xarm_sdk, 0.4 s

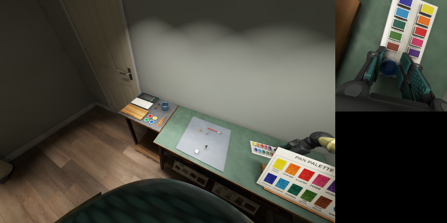R 775 -578 54, -1 28 -96, 100 3 0, 35. Camera 127 30 825, 67 27 -69, 38 -93 0
arm.set_servo_cartesian([774.8, -578.5, 53.6, -180.0, -16.4, 91.6])
arm.set_gripper_position(265)

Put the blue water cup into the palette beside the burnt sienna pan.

arm.set_servo_cartesian([774.6, -578.3, 49.7, -180.0, -16.4, 91.6])
arm.set_gripper_position(221)
